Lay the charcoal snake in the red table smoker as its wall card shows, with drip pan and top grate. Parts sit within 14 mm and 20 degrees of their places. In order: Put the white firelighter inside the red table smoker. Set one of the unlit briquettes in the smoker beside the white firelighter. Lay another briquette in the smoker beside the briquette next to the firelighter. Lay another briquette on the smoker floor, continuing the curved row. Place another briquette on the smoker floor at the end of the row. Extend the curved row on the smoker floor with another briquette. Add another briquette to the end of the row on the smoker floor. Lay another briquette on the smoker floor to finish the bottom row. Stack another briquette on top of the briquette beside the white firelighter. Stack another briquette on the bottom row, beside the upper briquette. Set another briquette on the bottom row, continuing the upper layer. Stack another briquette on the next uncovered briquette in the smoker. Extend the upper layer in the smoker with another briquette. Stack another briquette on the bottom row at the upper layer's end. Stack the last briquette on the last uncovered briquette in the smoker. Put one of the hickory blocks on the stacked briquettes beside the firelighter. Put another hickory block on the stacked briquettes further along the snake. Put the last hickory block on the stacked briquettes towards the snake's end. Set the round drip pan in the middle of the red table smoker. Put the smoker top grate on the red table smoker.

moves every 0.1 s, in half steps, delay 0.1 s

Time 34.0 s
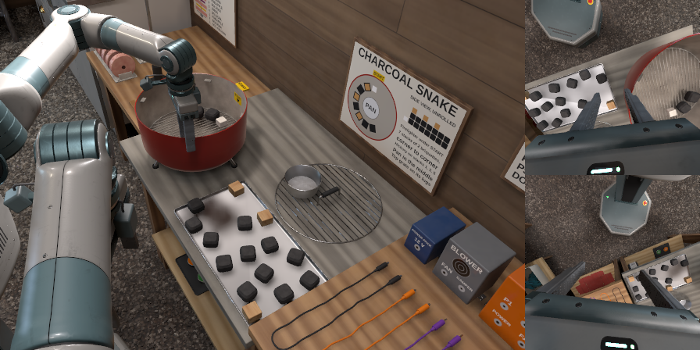C544 R450649342500600500499500600128e464597263 L455703482500600501459499591057e387637528

Re487492475 L511644461496478500500e543506493
L508648473497480501500e543510493
L505648483498480499500e543516493
L505642489498484499500
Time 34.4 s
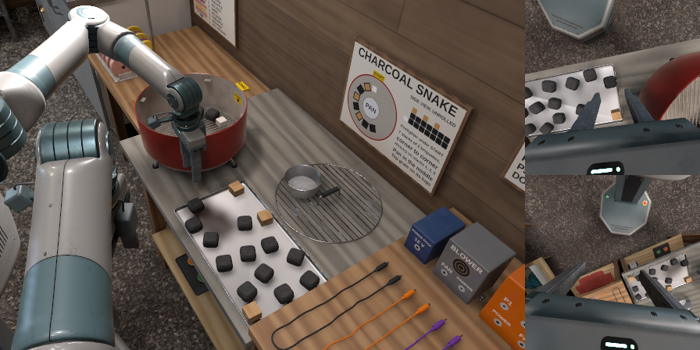C544 R450649342500600500499500600128e464597263 L457725475499600501448499585057e396638527

L502620495498488499500
L501592498498492499500
L500556500
hold
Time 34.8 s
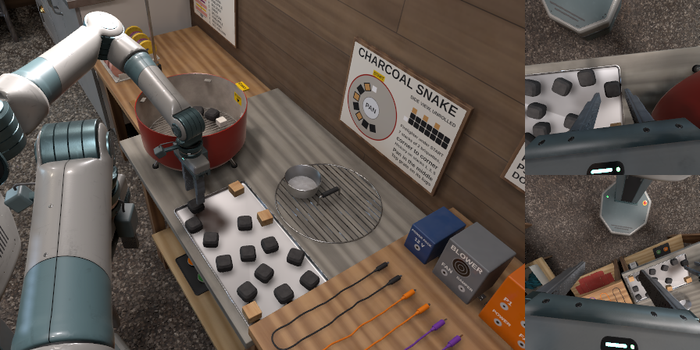C544 R450649342500600500499500600128e464597263 L457743474499600500442500581057e402642525

hold
hold
hold
L503524503
